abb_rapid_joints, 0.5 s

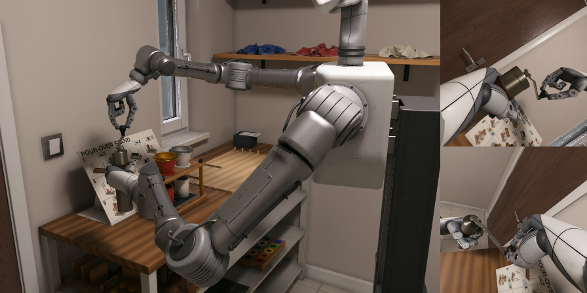R joints 79 44 -59 92 74 -67 24, 750 -71 1260, -1 0 -100, 77 64 -1, 6, tips 16 37 133, 17 69 135, 7 48 68, -11 47 60. L joints 34 32 -40 100 140 18 -5, 712 -3 1163, 33 -93 16, -93 -35 -10, 0, tips 18 -41 121, 22 -45 100, 6 -33 92, -9 -28 81. Torso joints 892. Base. Camera 36 1105 1564, 30 -91 -27, -95 -31 -1
T_ROB_R: MoveAbsJ [78.8,44.1,-58.7,91.7,74.2,-67.0,24.1], vmax, fine, tool0;
T_ROB_R: g_MoveTo 5.6;
T_ROB_R: Set_thumb [16.4,36.7,133.3];
T_ROB_R: Set_index [17.2,68.7,135.2];
T_ROB_R: Set_middle [6.6,48.3,68.0];
T_ROB_R: Set_ring [-10.8,47.0,60.1];
T_ROB_L: MoveAbsJ [33.9,31.9,-40.4,100.3,139.6,17.7,-5.1], vmax, fine, tool0;
T_ROB_L: g_MoveTo 0.0;
T_ROB_L: Set_thumb [18.2,-41.2,121.0];
T_ROB_L: Set_index [22.1,-45.0,99.6];
T_ROB_L: Set_middle [5.8,-33.4,91.9];
T_ROB_L: Set_ring [-9.4,-28.3,80.9];
Set_torso [891.6];
Set_base [0.0,0.0,0.0];

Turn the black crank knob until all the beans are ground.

T_ROB_R: MoveAbsJ [78.5,44.7,-58.5,92.6,74.9,-67.6,24.2], vmax, fine, tool0;
T_ROB_R: g_MoveTo 0.0;
T_ROB_R: Set_thumb [17.2,52.3,127.9];
T_ROB_R: Set_index [19.4,52.0,130.0];
T_ROB_R: Set_middle [6.6,47.9,68.5];
T_ROB_R: Set_ring [-10.8,46.4,60.4];
T_ROB_L: MoveAbsJ [33.5,31.4,-39.9,100.4,139.0,18.1,-5.1], vmax, fine, tool0;
T_ROB_L: Set_thumb [27.8,-86.3,97.4];
T_ROB_L: Set_index [20.2,-47.8,57.0];
T_ROB_L: Set_middle [5.2,-43.6,56.9];
T_ROB_L: Set_ring [-8.4,-44.3,50.9];
Set_base [0.0,0.1,0.0];
